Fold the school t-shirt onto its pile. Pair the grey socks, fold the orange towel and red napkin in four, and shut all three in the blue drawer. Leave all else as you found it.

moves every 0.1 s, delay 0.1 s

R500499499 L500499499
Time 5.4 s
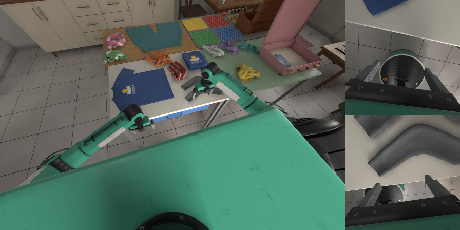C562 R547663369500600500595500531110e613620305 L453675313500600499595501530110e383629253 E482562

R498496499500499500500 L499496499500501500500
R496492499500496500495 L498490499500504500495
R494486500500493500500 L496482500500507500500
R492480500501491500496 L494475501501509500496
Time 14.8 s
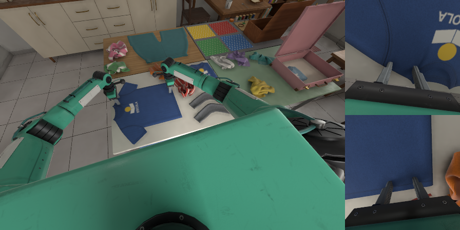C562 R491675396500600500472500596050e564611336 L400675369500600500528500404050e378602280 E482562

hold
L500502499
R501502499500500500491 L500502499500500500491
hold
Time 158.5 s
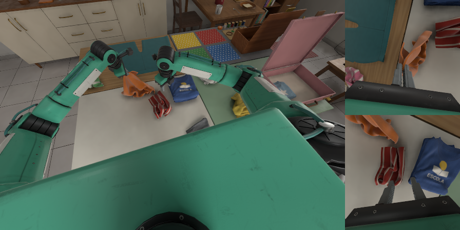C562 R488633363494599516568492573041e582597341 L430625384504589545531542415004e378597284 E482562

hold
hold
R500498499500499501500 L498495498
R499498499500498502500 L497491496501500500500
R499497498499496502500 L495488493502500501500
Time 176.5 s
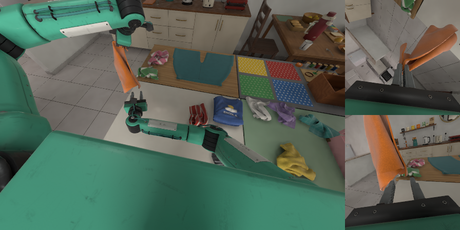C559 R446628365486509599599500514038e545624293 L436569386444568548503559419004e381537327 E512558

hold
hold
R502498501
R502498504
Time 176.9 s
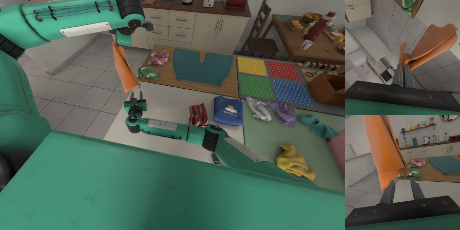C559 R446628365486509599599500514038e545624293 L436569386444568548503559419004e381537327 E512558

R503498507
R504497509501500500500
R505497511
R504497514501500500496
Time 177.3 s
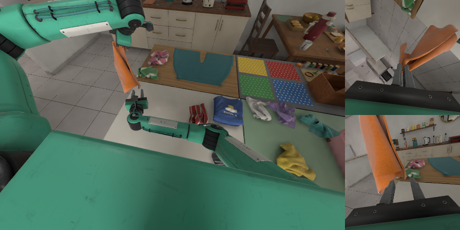C559 R447627370486509599599500514038e546623294 L436569386444568548503559419004e381537327 E512558

R504498515
R503498514500500500500e498493507
R502498512e497493507
R501498510500500500496e496494504
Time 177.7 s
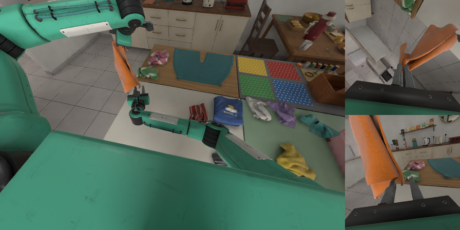C559 R448626376486508599599500514034e546621296 L436569386444568548503559419004e381536327 E512558

R501499508e497496502
R501499505e497497502
hold
hold
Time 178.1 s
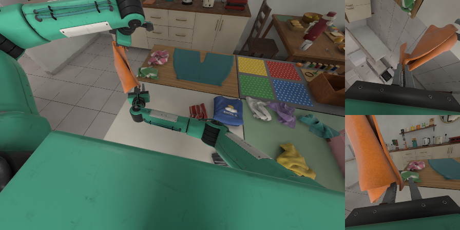C559 R448627379486509599599500514030e545619297 L436569386444568548503559419004e381537327 E512558

hold
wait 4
R502498498500500500470
hold
R501499499
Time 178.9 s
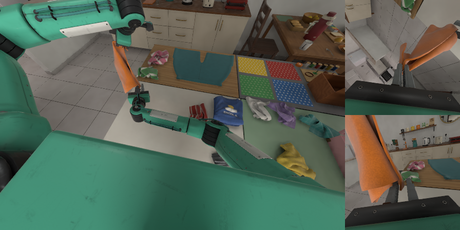C559 R449626379486509599599500514004e545619297 L436569386444568548503559419004e381537327 E512558

hold
hold
hold
hold
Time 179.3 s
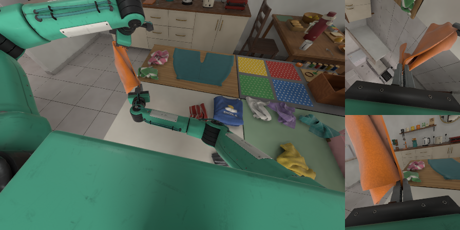C559 R448627379486509599599500514004e545619297 L436569386444568548503559419004e381537327 E512558

hold
hold
hold
hold
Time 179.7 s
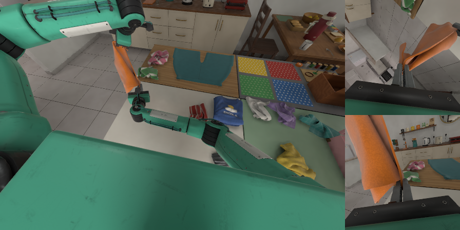C559 R448627379486509599599500514004e545619297 L436569386444568547503559419004e381537327 E512558

hold
hold
hold
hold
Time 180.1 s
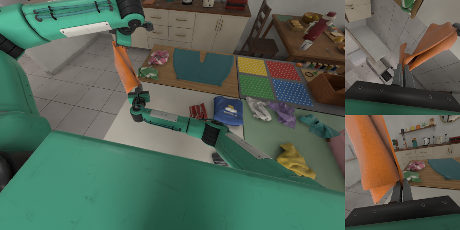C559 R448627379486509599599500514004e545619297 L436569386444568547503559419004e381537327 E512558

hold
R503498497499499499500 L500499497499500499500
R505497495498498498500 L500500496499501498500e494495495
R508496493497497496500 L499501494499503496500
R510495490496496495500 L498502492498504494500
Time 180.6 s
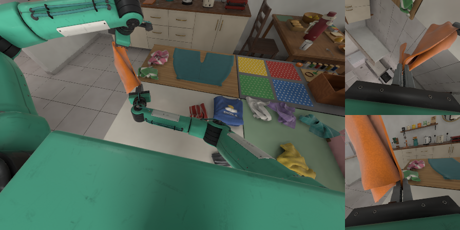C559 R450626378484512598599496517004e549619297 L436570385447570548503558418004e379535325 E512558

R513495488495495493500 L497504490497505493500
R514494487494493492500 L497506489496506492500
R515494487493493491500e526491509 L497506489496506491500
R515494486493493491500e524488510 L497505489496506491500
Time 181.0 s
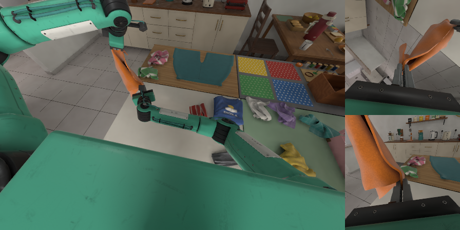C559 R456624373477523594595487527004e560617300 L434572381460578548503553415004e371538319 E512558

R514493486493493491500 L497506488496506491500
R513493487493494490500 L498506488496505491500
R513493487493494490500 L498507488496505491500
R513493487493493491500 L498507489496506491500
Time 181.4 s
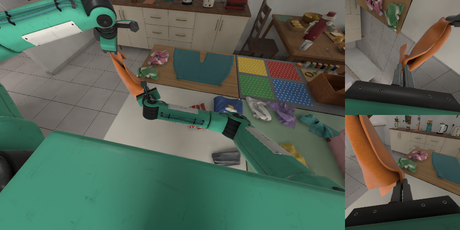C559 R462621367472537589589477538003e569612304 L433576377476585546502548412004e364542312 E512558

R513493487493493492500 L498507488497506491500
R513492487493493492500 L499507488497506491500
R513492487493493491500e516481509 L499507488497506491500
R513492487493493491500e514479510 L499507488496506491500
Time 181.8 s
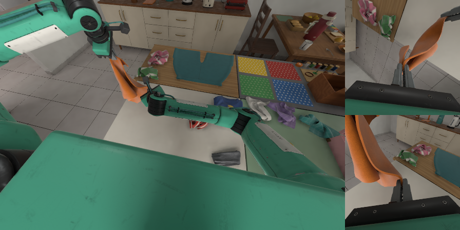C559 R467619361468550581581470550003e576606307 L432579372492590544500544410004e357546303 E512558

R513493487493493491500 L499508488496507491500
R512492487493493491500 L499508488496507491500
R512492487492493491500 L499507488497506491500
R511492487492493491500 L500507488497506491500
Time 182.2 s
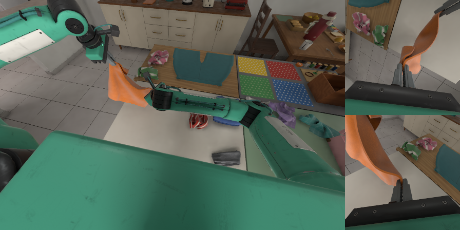C559 R473616356468563571571466562003e582598310 L431583368509592539497539408004e351549294 E512558

R511492487493493491500 L501508488496506491500
R512492487493493491500 L500508488496506491500
R512491487493493491500 L500508488496506491500
R511491487493493491500 L501509487496506491500
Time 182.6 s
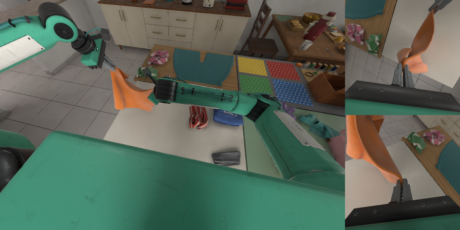C559 R478612351470574560558464573003e585590313 L431587363525591532494535406004e347552286 E512558

R511491487493494491500 L501509487496506491500
R511491487493494491500 L500509488496506491500
R510491487493493491500 L500508488497506491500
R510490487493493491500 L501509487497507491500
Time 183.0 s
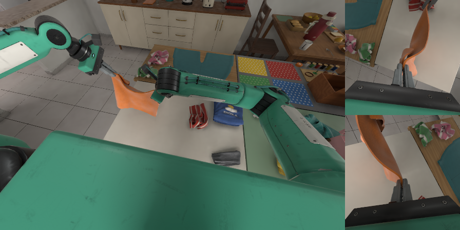C559 R482609346476584549546465582003e586583315 L431592358540588525490531405004e344554278 E512558

R510490487493493491500 L502510487496507491500
R510490488493493491500 L502510488496506491500
R510490488493493491500 L502510488497506491500
R509490488493493491500 L502510487497506491500
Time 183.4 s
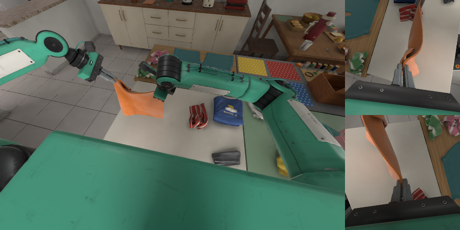C559 R486605341482590539533468589003e586578316 L431596354553583517485528405004e343555274 E512558

R508491489494494492500 L502508488497505492500
R506492491495495493500 L502506490497504494500
R505494493496497495500 L502505493498504496500
R504496495497498497500 L502504495499503497500
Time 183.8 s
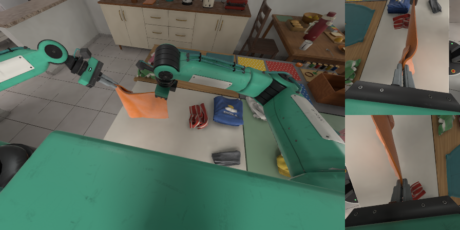C559 R489602338490595530522473594003e585573318 L432600350563577509482526405004e342555270 E512558

hold
R501498498
hold
R501499498
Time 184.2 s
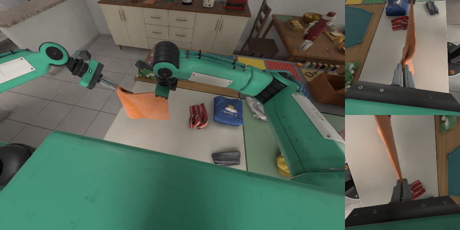C559 R489601337491596528521474594003e584572318 L432601349564576508481526405004e342555270 E512558

hold
hold
hold
hold
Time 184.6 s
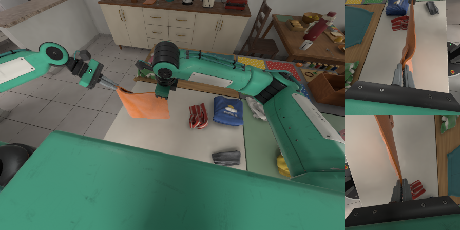C559 R489601337491596528521474594003e584572318 L432601349564576508481526405004e342555270 E512558

hold
hold
hold
hold
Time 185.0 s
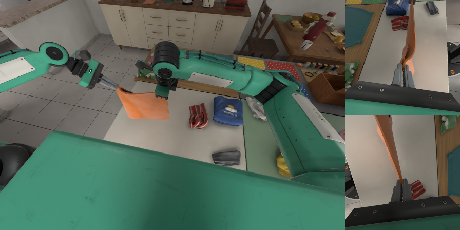C559 R489601337491596528521474594003e584572318 L432601349564576508481526405004e342555270 E512558

hold
hold
L501499498
hold
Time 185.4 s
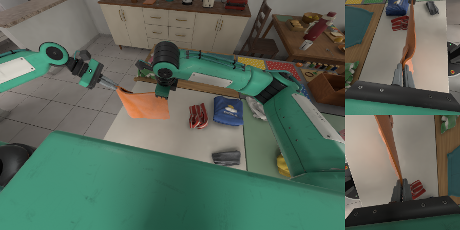C559 R489601337491596528521474594003e584572318 L432601349564576508481526405004e342555270 E512558

hold
hold
hold
hold
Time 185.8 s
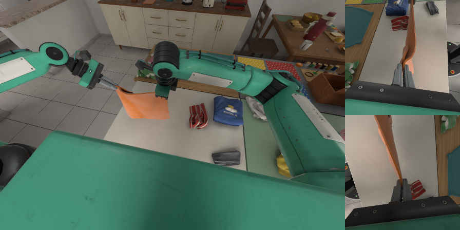C559 R489601337491596528521474594003e584572318 L432601349564576508481526405004e342555270 E512558

hold
hold
hold
hold
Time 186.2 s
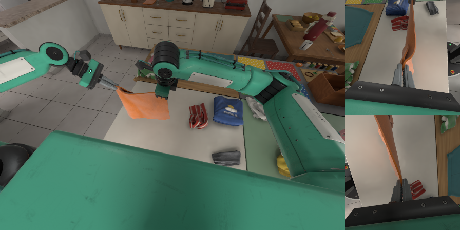C559 R489601337491596528521474594003e584572318 L432601349564576508481526405004e342555270 E512558

hold
hold
hold
hold
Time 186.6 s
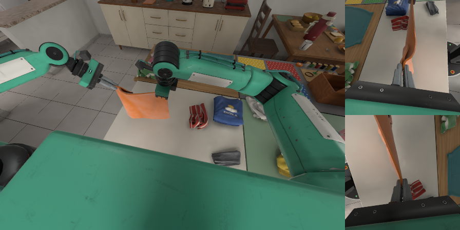C559 R489601337491596528521474594003e584572318 L432601349564576508481526405004e342555270 E512558

hold
hold
hold
R502497500500498498500 L502500500499500499500
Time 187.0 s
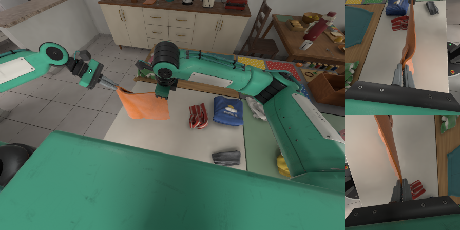C559 R489601337491596528521474594003e584572318 L432601349564576508481526405004e342555270 E512558

R502494502501497496500e496486503 L504501501499498498500
R503491505502497494500e497476504 L505502502500497497500
R503489506502496493500e497468504 L506503502501496496500
R504486507503494491500e492466504 L508505504500494495500
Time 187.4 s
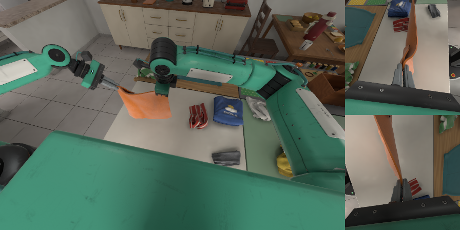C559 R490599339498595530514471595003e583563319 L434603350567573510486526405004e342555270 E512558

R504484509504493489500e491463503 L511506505500493494500
R504483511504493488500e488462502 L512506505500493493500
R505483511503493488500e489464500 L511505505500493493500
R505485509503493488500e487467499 L511505505500492493500
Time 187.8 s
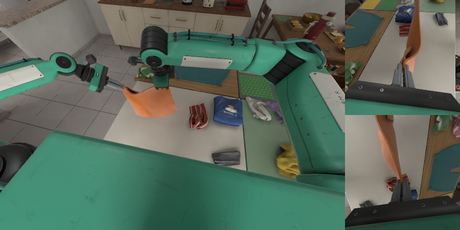C559 R492592344511593535498465594003e579546320 L438606353573566517498527404004e342556271 E512558

R504484510504493488500e488465497 L512505505500492493500
R503483510504492489500e485469497 L513504505500493493500
R502485510504492489500e484471496 L513505505500493493500
R502485511504493488500e484468494 L513504506501492493500
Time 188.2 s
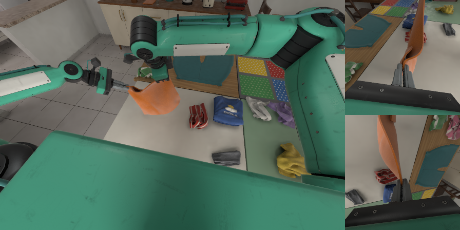C559 R493585349523588542481461590003e573532319 L444608356577558525512526404004e342556273 E512558

R502485510504493488500e483473494 L514504505501492494500
R502485510504493489500 L514503504500493494500
R502486511504493489500 L514503505500493493500
R502486511504493488500 L515503505500492493500
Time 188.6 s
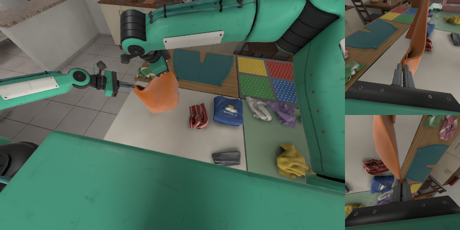C559 R493580354532581549466461586003e569523317 L449610359579551533523525406004e343557275 E512558

R501486510504493488500 L515503505500492494500
R500487510504493488500 L514503505500493494500
R500486510504492488500 L515502505500493493500
R500487510504492488500 L516502505500492493500
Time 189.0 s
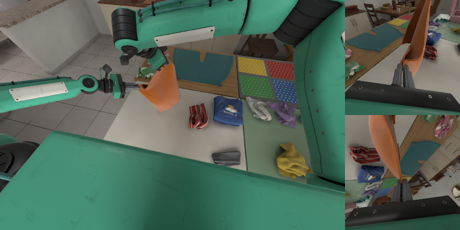C559 R493574359540571557450464579003e563518315 L455612362580544542536521409004e345558280 E512558

R500487511504493489500 L517502504500492493500
R500487511504493489500 L517501504501493493500e508495522
R499487510504493488500 L517501505501493493500e510492525
R499488510504493488500 L517500505500492494500e512495525
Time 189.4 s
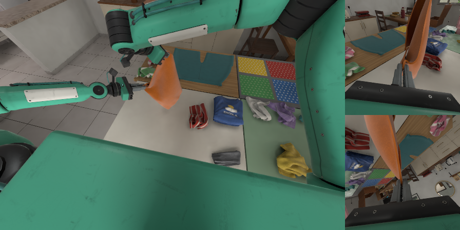C559 R493568366546559567435471570003e557512312 L462614365579533552549517415004e349557290 E512558

R499489511504492488500 L517501504499492494500e512498524
R499489511504492488500 L517501504500493494500
R498488510504493489500 L517501505500493493500
R498489510503493489500 L517500505500492493500
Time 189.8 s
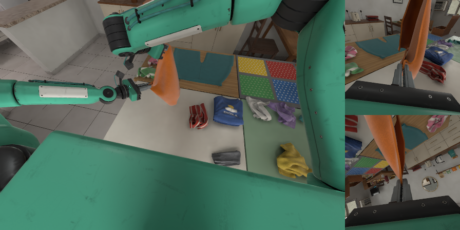C559 R492564371547546575423481561003e552509310 L470615367575526560560510421004e354557299 E512558

R498490510503492488500 L518499505500492493500
R498490511504492488500 L519499504500493493500
R497490510504493489500 L518499504500493494500
R497492508504494490500e494501500 L516499504500494495500
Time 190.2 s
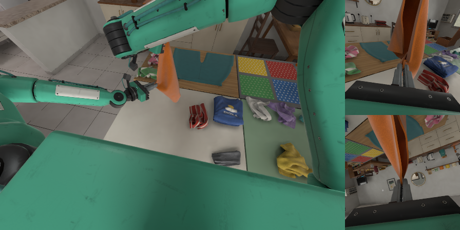C559 R490560376546534582414493551003e549506308 L477615370570519568569504428004e361560309 E512558

R498493507503495491500 L513499503500495495500
R499495505502496494500 L510499502500496496500
R499495503502497496500 L508498501500497498500
L504499499500498499500
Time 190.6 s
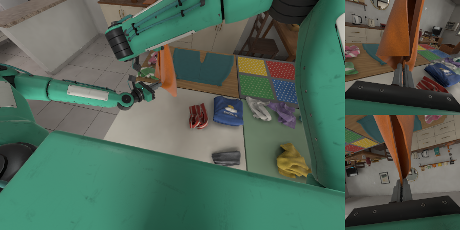C559 R489558379544527586411499546003e548506308 L481615372567515572573500432004e365562313 E512558

hold
L501499498
hold
L501499499
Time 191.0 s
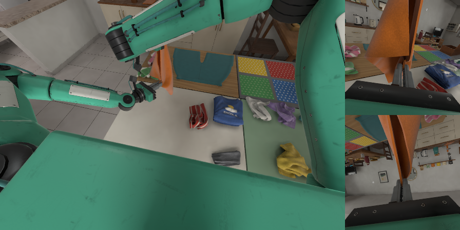C559 R489558379543526586411500545003e547506308 L482615372567514573574500433004e366563315 E512558

hold
hold
hold
hold
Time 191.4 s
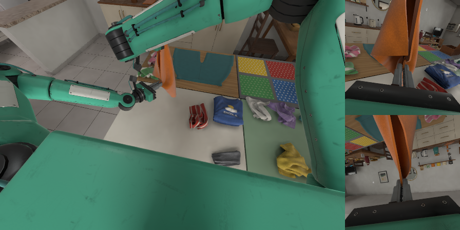C559 R489558379543526586411500545003e547506308 L482615372567514573574500433004e366563315 E512558

hold
hold
hold
hold
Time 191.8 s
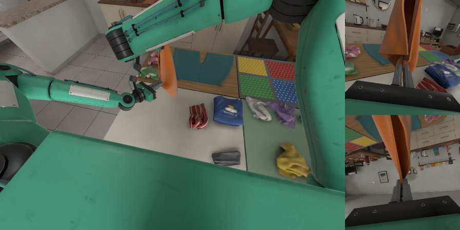C559 R489558379544526586411500545003e547506308 L482615372567514573574500433004e366563315 E512558

hold
hold
hold
hold
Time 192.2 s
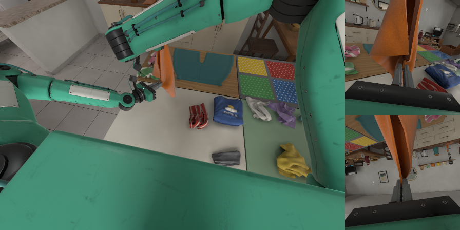C559 R489558379544526586411500545003e547506308 L482615372567514573574500433004e366563315 E512558

hold
hold
hold
hold
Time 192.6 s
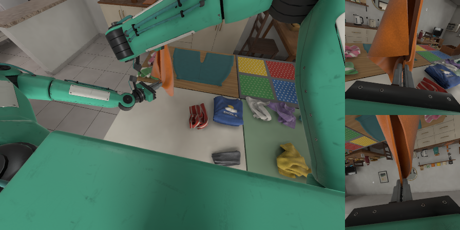C559 R489558379543526586411500545003e547506308 L482615372567514573574500433004e366563315 E512558

hold
hold
hold
hold
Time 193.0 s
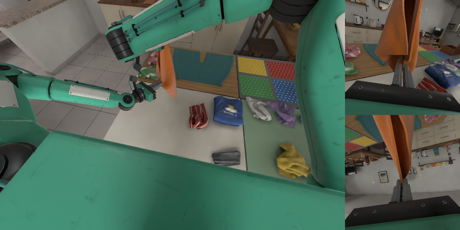C559 R489558379543526586411500545003e547506308 L482615372567514573574500433004e366563315 E512558

hold
hold
hold
hold
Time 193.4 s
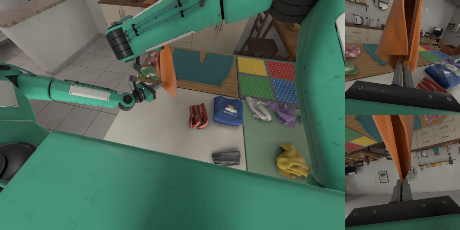C559 R489558379544526586411500545003e547506308 L482615372567514573574500433004e366563315 E512558

hold
hold
hold
hold
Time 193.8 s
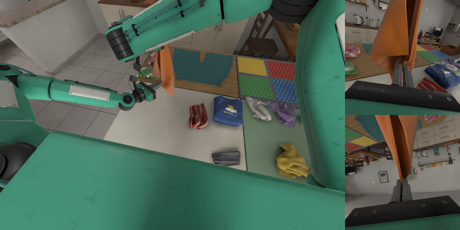C559 R489558379543526586411500545003e547506308 L482615372567514573574500433004e366563315 E512558

hold
hold
hold
hold
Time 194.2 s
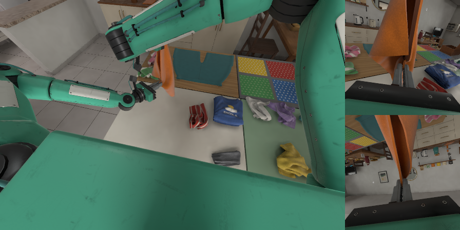C559 R489558379543526586411500545003e547506308 L482615372567514573574500433004e366563315 E512558

hold
hold
hold
hold
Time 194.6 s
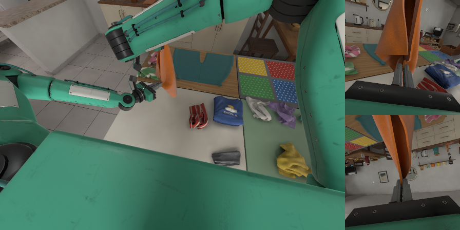C559 R489558379543526586411500545003e547506308 L482615372567514573574500433004e366563315 E512558

hold
hold
hold
hold
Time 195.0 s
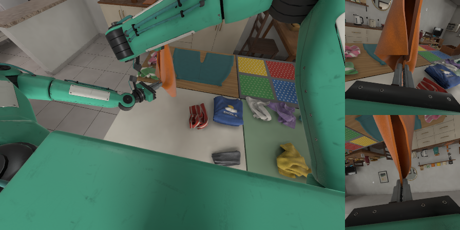C559 R489558379543526586411500545003e547506308 L482615372567514573574500433004e366563315 E512558

hold
hold
hold
hold
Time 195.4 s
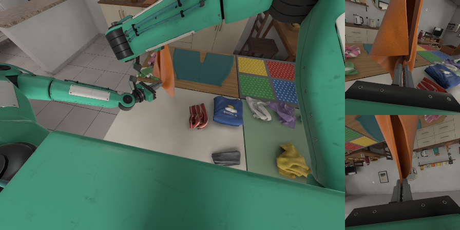C559 R489558379543526586411500545003e547506308 L482615372567514573574500433004e366563315 E512558

hold
L501499499500500500526
hold
hold
